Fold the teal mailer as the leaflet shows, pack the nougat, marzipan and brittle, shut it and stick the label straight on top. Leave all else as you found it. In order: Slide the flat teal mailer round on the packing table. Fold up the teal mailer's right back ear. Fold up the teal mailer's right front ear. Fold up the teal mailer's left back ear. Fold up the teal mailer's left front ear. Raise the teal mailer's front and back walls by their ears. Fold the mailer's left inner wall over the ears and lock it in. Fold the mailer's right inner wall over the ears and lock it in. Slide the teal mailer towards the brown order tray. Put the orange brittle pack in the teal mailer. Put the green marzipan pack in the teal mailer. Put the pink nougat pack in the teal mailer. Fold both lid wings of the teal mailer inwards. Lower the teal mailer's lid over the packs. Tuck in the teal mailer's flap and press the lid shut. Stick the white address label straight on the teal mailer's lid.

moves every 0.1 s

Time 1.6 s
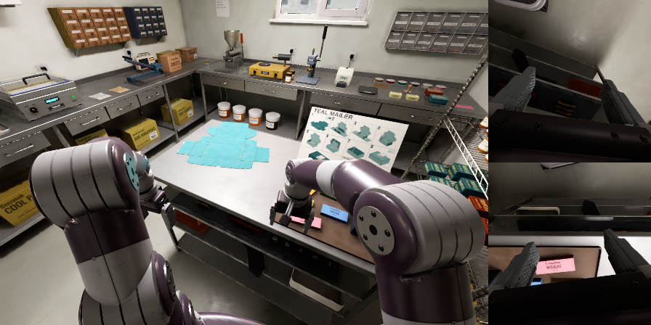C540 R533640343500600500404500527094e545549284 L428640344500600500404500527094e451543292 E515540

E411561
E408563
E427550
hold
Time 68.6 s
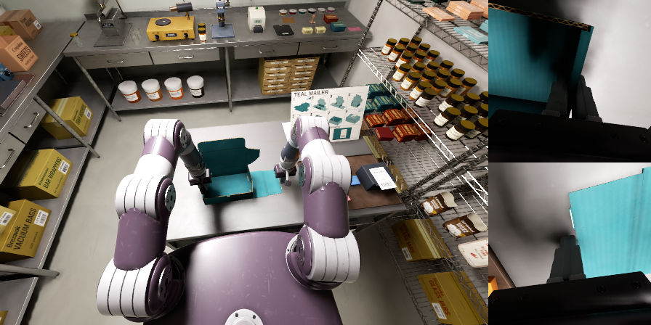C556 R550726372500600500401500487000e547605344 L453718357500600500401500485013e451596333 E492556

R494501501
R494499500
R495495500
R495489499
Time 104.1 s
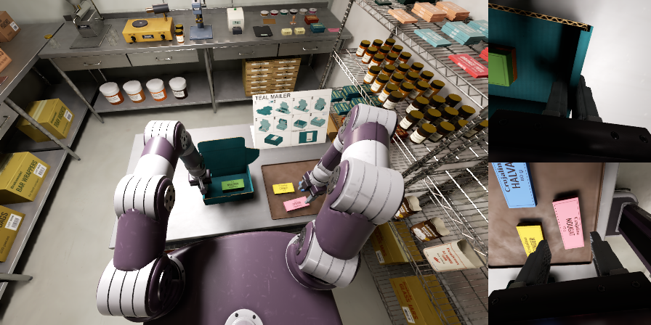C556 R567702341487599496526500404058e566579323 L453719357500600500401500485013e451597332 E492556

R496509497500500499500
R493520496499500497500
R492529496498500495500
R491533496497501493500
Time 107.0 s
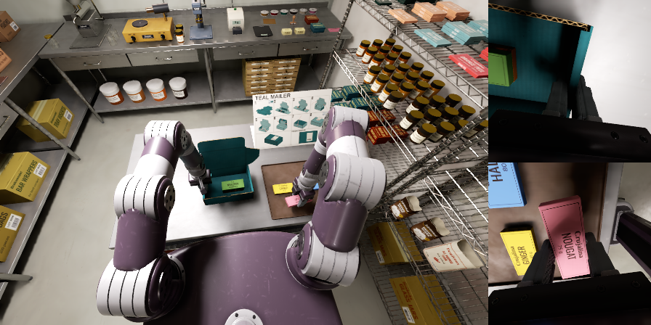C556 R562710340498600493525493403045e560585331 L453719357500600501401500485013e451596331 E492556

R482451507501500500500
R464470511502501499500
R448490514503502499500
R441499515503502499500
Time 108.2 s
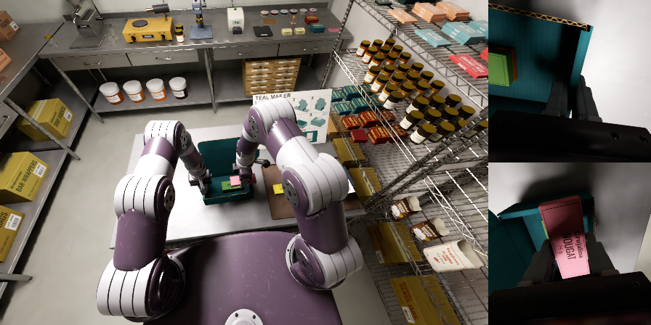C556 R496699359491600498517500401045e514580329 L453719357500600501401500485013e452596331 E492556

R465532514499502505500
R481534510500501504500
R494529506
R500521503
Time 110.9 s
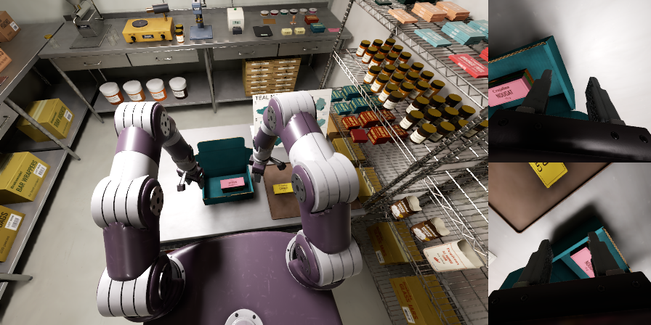C556 R519695362499600500467500406052e526576330 L447698351500600501410500543050e447577324 E492556

R514496499500506499497 L484491491500541500500
R504498498500502499497 L486492493500536500500
R500499498500500499497 L492495495500522501500
R500500499500500499497 L497497498
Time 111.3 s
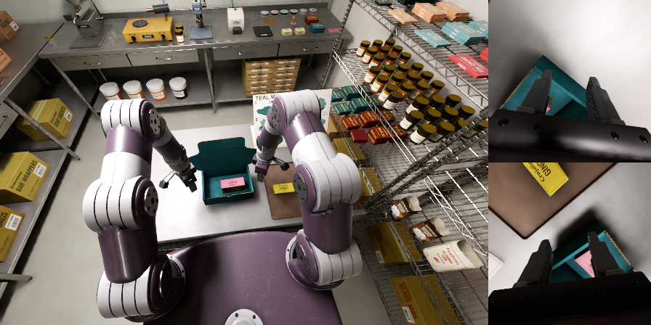C556 R522694363500600500464500407051e528575331 L443695349500600501436499577050e444573323 E492556

L500499500500501500500
hold
hold
hold
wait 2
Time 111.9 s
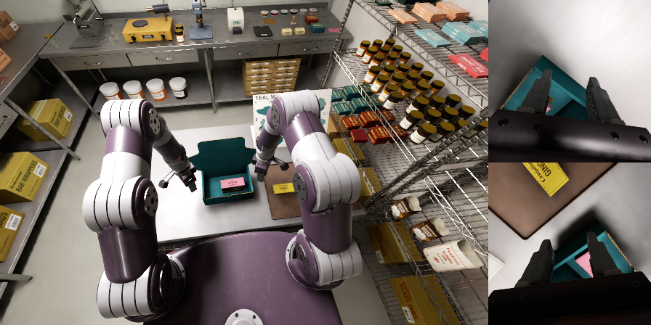C556 R522695363500600500464500407049e528575331 L443695349500600501436500577050e444573322 E492556

L501499498
L501498498
hold
hold
hold
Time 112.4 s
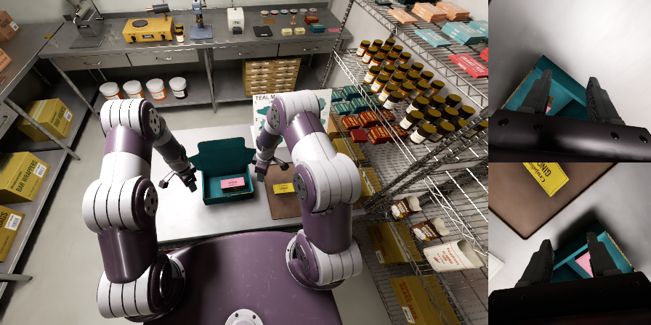C556 R522695363500600500464500407049e528575331 L443695349500600501436500577050e444573322 E492556

R504493508501496505500 L494494506502504496500
R509486518502492511500 L486487514505509491500
R513481526503489515500 L480481521508513487500
R514478531504486517500 L477478528510515485500
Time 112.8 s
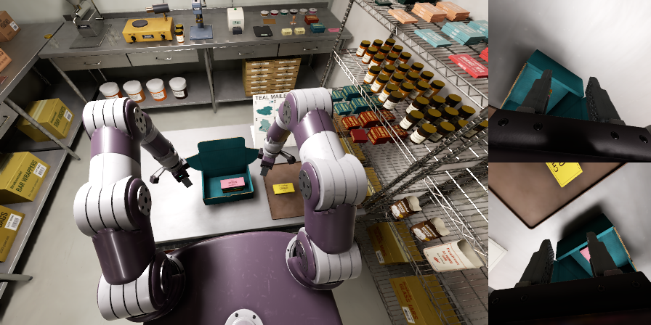C556 R525690370486599502474498403049e536574331 L437690355512599506445502584050e435571320 E492556

R508480538504487515500 L479480535509513487500
R499486540503491511500 L487485539506510491500
R483493530502496506500 L507492534503506495500
R469497516501499502500 L525498525
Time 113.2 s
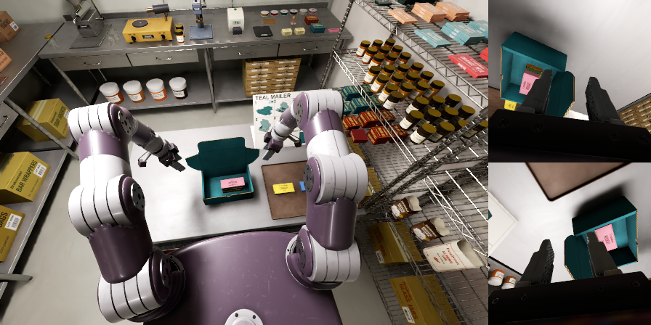C556 R524684385469595503488499401049e542579335 L433684371528595512459501591050e429576321 E492556

R470499502 L528499512
R478498495501500500460 L522498502501500500460
R489498494501500500460 L512498497501500500460
R497499495500500500469 L504499497501500500464
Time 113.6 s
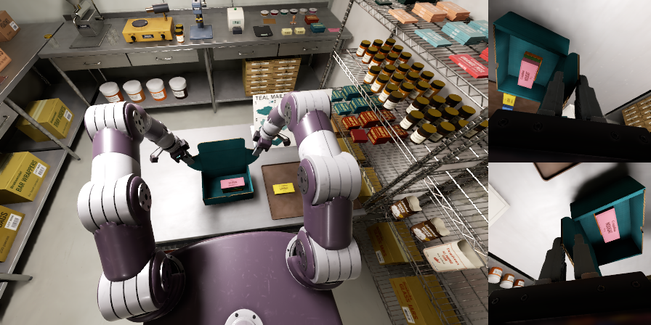C556 R515683386469595504488500401009e536579335 L442684374528595512459500591010e434576323 E492556

hold
hold
hold
hold
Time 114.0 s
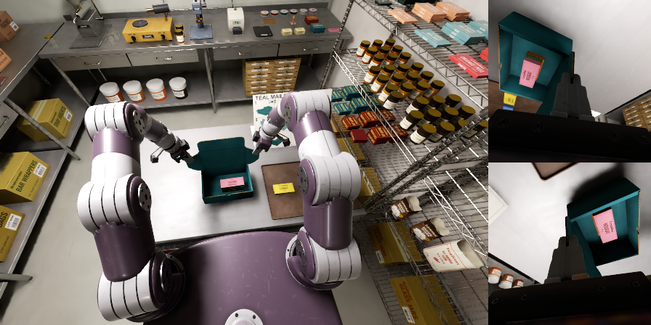C556 R514683386469595503489500401002e536579335 L443684374529595512459500591002e434576323 E492556

hold
hold
R500501493500511499500 L503502495499489501500
R500502488500522499500 L506504492499478502500
R499502486499524498500 L508504491498476502500
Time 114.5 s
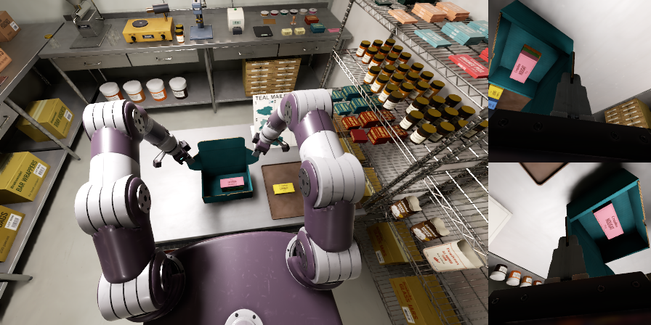C556 R514683383471595510468501405002e536576333 L444684373525595518441500581002e435574322 E492556

R498502488498523497500 L508504492497478503500
R497502490497522496500 L508504493496479503500
R497502491497521495500 L509504493495479503500
R497502490497521495500 L510505493495479503500
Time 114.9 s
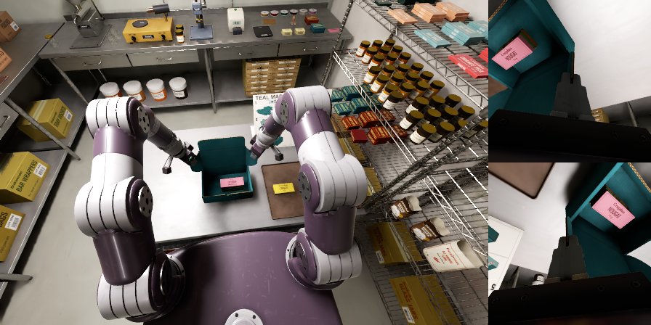C556 R513683380477596517438499422002e533572330 L446684371517596523418501557002e440571321 E492556

R497503489497521496500 L510505492495480503500
R497503489496521496500 L511505492495480503500
R496503490496522496500 L511506492494479503500
R494503490496526496500 L512506493494475502500
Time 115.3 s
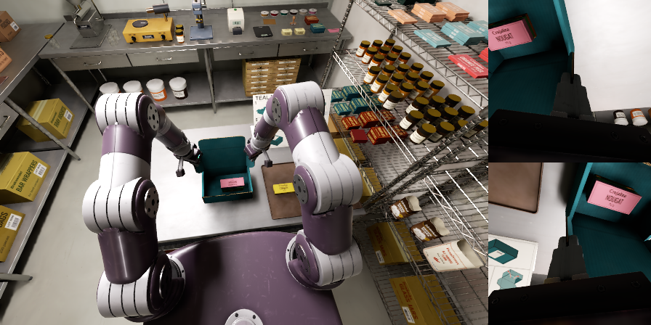C556 R510683378487597521414500448002e527569329 L450683370507597524403501525002e445568321 E492556

R492504490496531497500 L514507493495470502500
R491504491496532499500 L514507495496469501500
R491504492496532499500 L514507496496469500500
R493504494496526499500 L512507498496475500500
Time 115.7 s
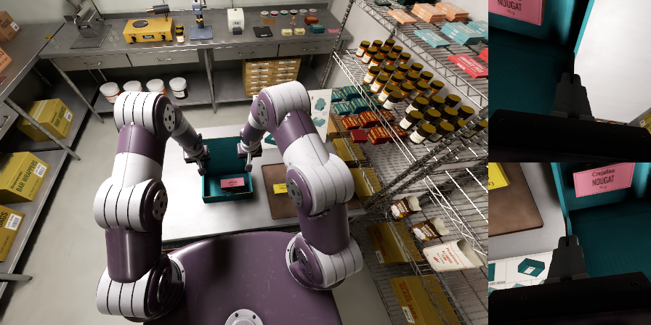C556 R505683376499597524400500493002e520568328 L455683370495597523402500478002e454568321 E492556

R496504495497517500518 L509507497497484499518
R501504496497504501500 L504507495497498498500
R505502498498490501500 L499506494496512498500
R505500499499487500500 L497500497498513499500
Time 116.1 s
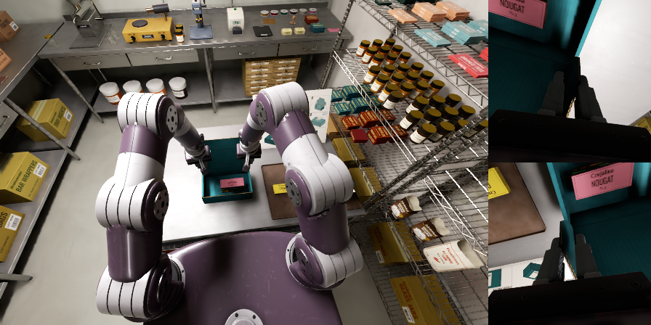C556 R506684375498598521400500493020e519569327 L455685368496598521402500480020e454569321 E492556

hold
L501499498500502500500
L501499498
hold
hold
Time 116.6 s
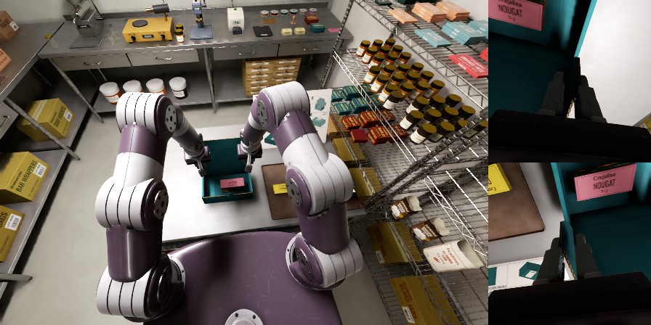C556 R506684374498598521401500490020e520569327 L455685368497598521401500483020e454569321 E492556

R508488496500486500540 L497490492500510500540
R515479495500473501540 L492482486500521499500
R519480495501469501536 L488482486501527499500
R520486497501470501517 L486485489502530499508
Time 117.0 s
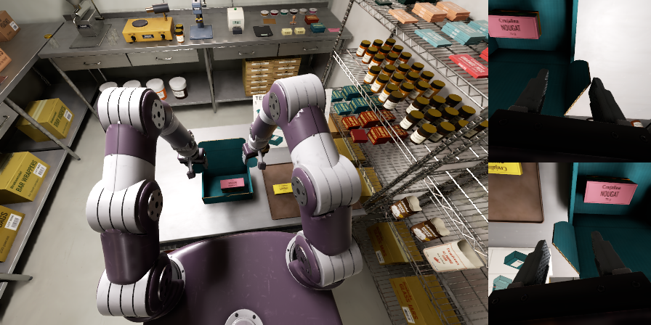C556 R512678373490598520409499459061e526563325 L452680364503598522400500509060e449563317 E492556

R519492504496487504500 L484490495499520497500
R517498512488514508512 L482495502495501493510
R515502518483530510500 L481500508491485489500
R514503519482534510509 L482502511489475488511
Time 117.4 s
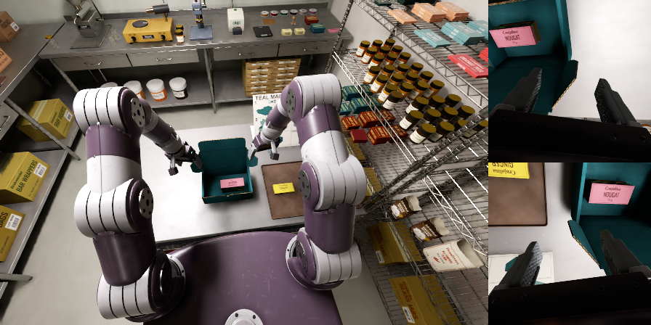C556 R519676378480598507406483470085e535566330 L444677365514598515402512515078e440563318 E492556

R512502517483535510500 L483501511488470488500
R509503514483536510500 L484500510488469487505
R502506510483535510500 L487502509488469487500
R494510506483534510500 L492505509488469487500
